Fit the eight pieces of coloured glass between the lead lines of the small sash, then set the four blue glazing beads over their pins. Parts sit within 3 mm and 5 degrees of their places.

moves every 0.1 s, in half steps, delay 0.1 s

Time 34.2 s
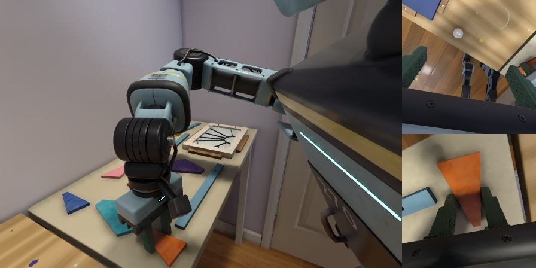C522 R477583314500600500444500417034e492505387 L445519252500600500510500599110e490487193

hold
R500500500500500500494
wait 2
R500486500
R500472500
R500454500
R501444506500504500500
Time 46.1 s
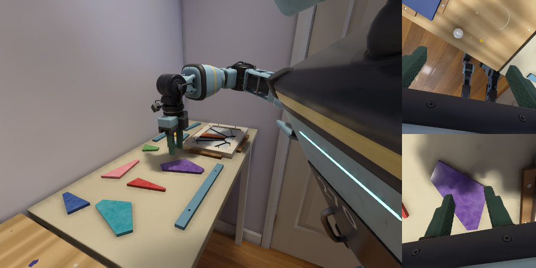C522 R474571383501600500539500592042e534513431 L445519252500600500510500599110e490487193

R430500400499498502500
R437500409499496502500
R446500421
R462504445
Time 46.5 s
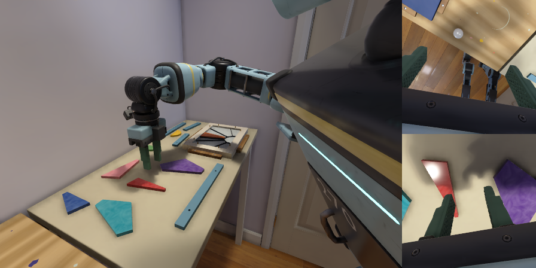C522 R460571364501600500537500593042e514511418 L445519252500600500510500599110e490487194

R477502468
R490502487
R497500497
hold
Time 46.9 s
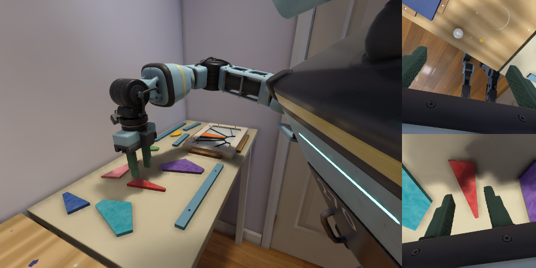C522 R457572359501600499537500593042e510511415 L445519252500600500510500599110e490487194

hold
R508510496
R516522493
R518534491
R514540493501498498500
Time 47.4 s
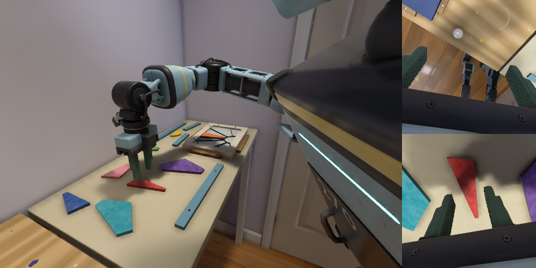C522 R459575358500600499537501593042e510512416 L445519252500600500510500599110e490487194

R508538496
R501528498500500500500
R500516500
R500506500
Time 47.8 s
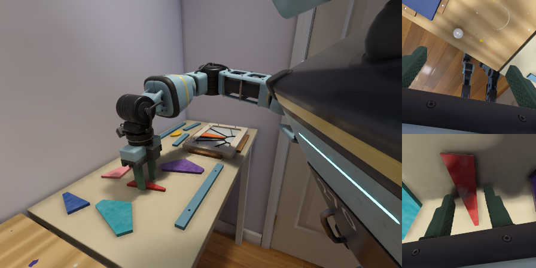C522 R460582358501600500537500593042e510515415 L445519252500600500510500599110e490487194

hold
R500500500500500500479
hold
hold
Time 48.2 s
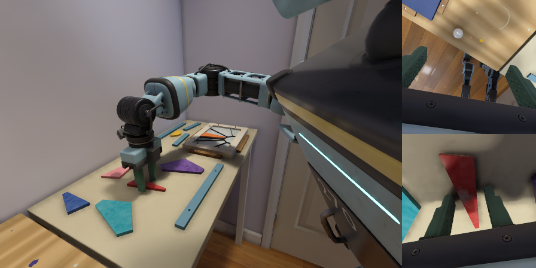C522 R460582358501600500537500593030e510515415 L445519252500600500510500599110e490487194

hold
hold
R500500500500500500495
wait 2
R500488500e500486500
R500474500
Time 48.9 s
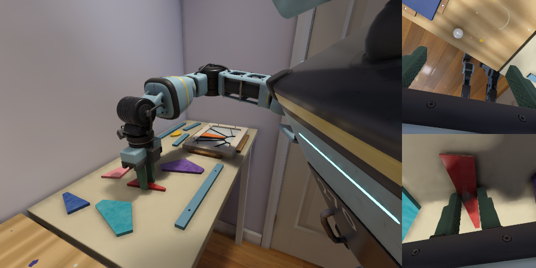C522 R460582358501600500537500593024e510514415 L445519252500600500510500599110e490487194

R500454500
R502446504
R510452516
R520470532500498500500
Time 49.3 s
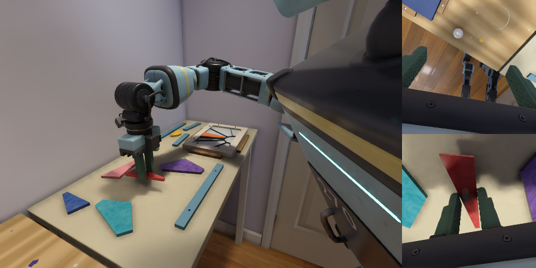C522 R461571359501600500537500593024e512510417 L445519252500600500510500599110e490487193

R535486555500494500500
R550496575500492500500
R560498591500492500500
R563498599500490500500e604512560
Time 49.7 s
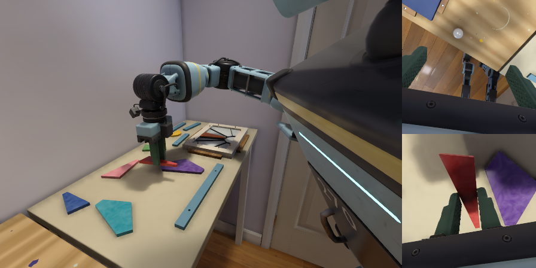C522 R471570374500600499532500595024e527512428 L445519252500600500510500599110e490487193

R566500602500490500500
R568500600500490500500
R566502602501490498500
R566500602501490498500
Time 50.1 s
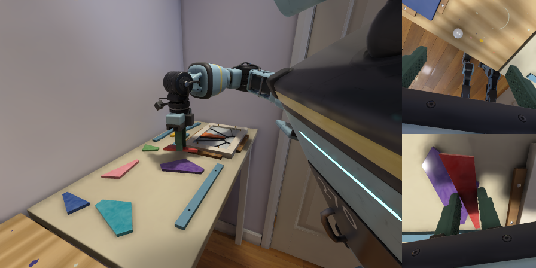C522 R486570396500600499525501597024e551517437 L445519252500600500510500599110e490487193

R566500602501490498500
R566500602501490498500
R565500600501490498500
R561500595500492500500
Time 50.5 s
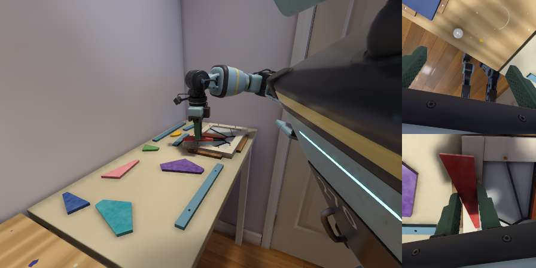C522 R500570418501600499517501599024e574524439 L445519252500600500510500599110e490487193

R551500579502492501500e566526490
R540504562e545526490
R525514536501496498500e528514495
R512522517
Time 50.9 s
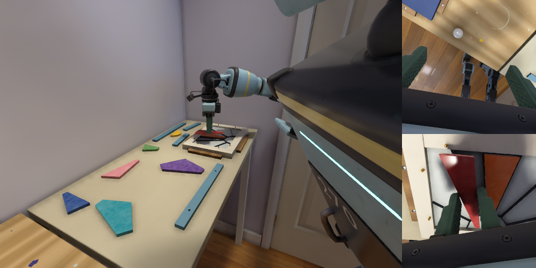C522 R509571431501600499513501599024e585529437 L445519252500600500510500599110e490487193

R503522505
R499514502
R500508500
hold
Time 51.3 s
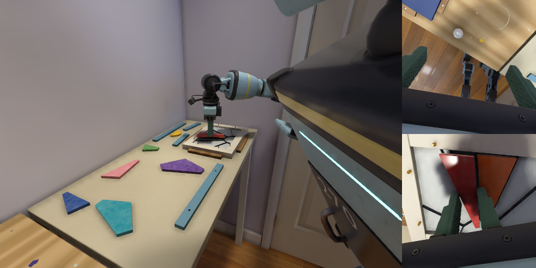C522 R510575432501600499513501599024e586529437 L445519252500600500510500599110e490487193

hold
hold
R500508500
R500516500
R500516500
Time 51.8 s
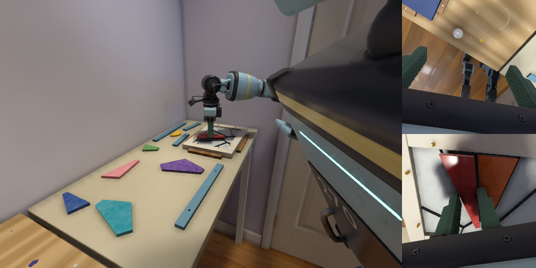C522 R510576432501600499513501599024e586529437 L445519252500600500510500599110e490487193

R500510500
R500504500
hold
hold
R500500500500500500510
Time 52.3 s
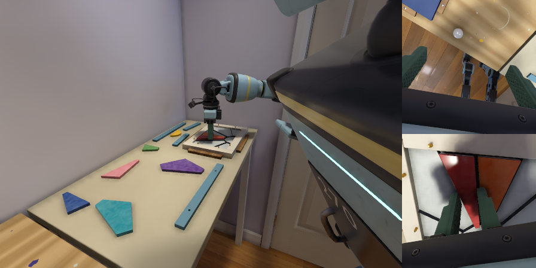C522 R510578432501600499513501599024e586529437 L445519252500600500510500599110e490487193

R500500500500500500507
hold
hold
hold
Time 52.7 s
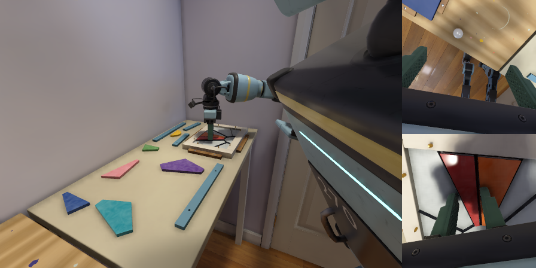C522 R510578432501600499513501599031e586529437 L445519252500600500510500599110e490487193

hold
R500490500
R501480498
R501472498
R497468497500498500506
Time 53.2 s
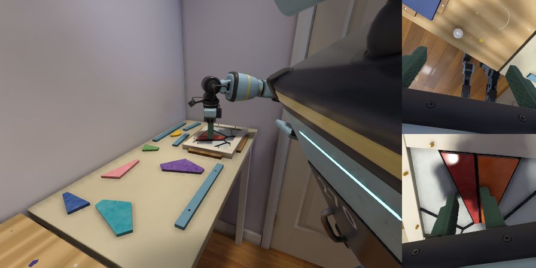C522 R510575432501600499513501599031e586529437 L445519252500600500510500599110e490487193

R483478489500492500500
R467492478500484500506
R444500461500474500500
R424500447500466500506
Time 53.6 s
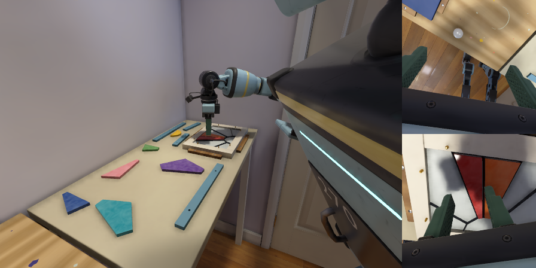C522 R505571429501600499504501600043e578526438 L445519252500600500510500599110e490487193

R412500437500460500500
R404500431499456502506
R402500430499454502500e388466488 Le501500498
R402500430500454500500e387464479
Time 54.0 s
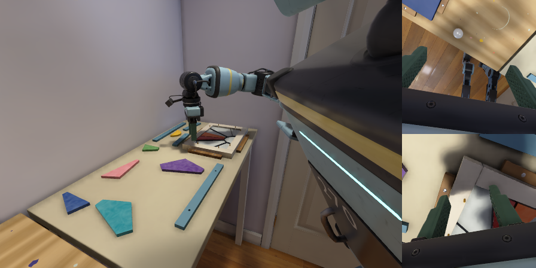C522 R485571415501600499473501596055e555519438 L445519252500600500510500599110e490487193

R402498430500456503500
R402502430499454502500
R402502430499454502500
R401500428499454502500
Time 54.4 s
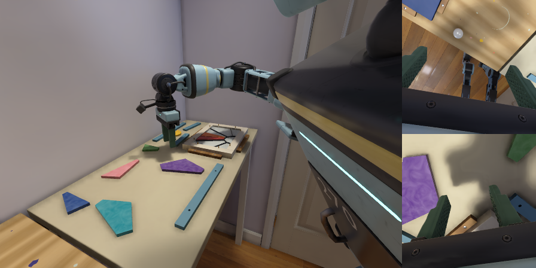C522 R464571400501600499442501581055e531514430 L445519252500600500510500599110e490487193

R401498428500454503500
R404500431502456501500e407492431
R415502440502460501500e418490430
R430502450499466502500e435500441
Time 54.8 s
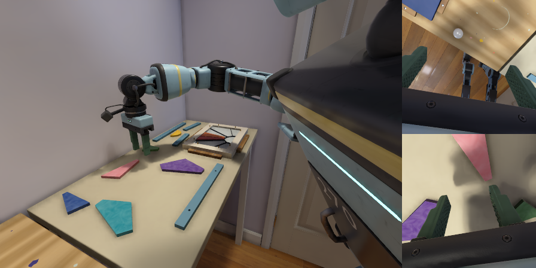C522 R443571385501600500418501558055e510512415 L445519252500600500510500599110e490487193

R451502465499478502500e458504457
R470502480499486502500
R485502493
hold
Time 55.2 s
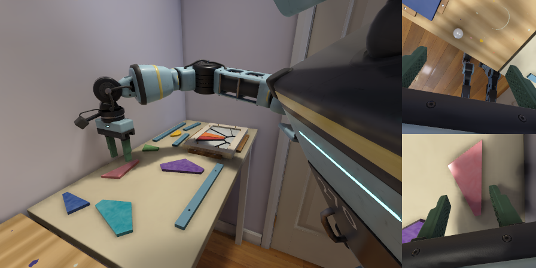C522 R433572378501600499410501544055e504513408 L445519252500600500510500599110e490487193

hold
hold
R505510507502500501500
R508522512
